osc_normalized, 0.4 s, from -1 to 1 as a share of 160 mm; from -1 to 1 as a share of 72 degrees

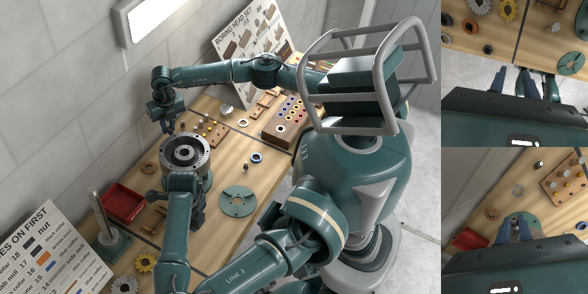R 612 -49 135, 0 -1 -100, -51 -86 0, 17. L 313 269 200, 0 0 -100, 2 -100 0, 34. Base. Camera -70 725 1219, 35 -55 -76, -85 -53 0

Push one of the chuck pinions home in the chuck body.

[-0.069, 0.044, 0.000, 0.000, 0.000, 0.000, 1.00, 0.000, 0.000, 0.000, 0.000, 0.000, 0.000, 0.38, 0.000, 0.000, 0.000]
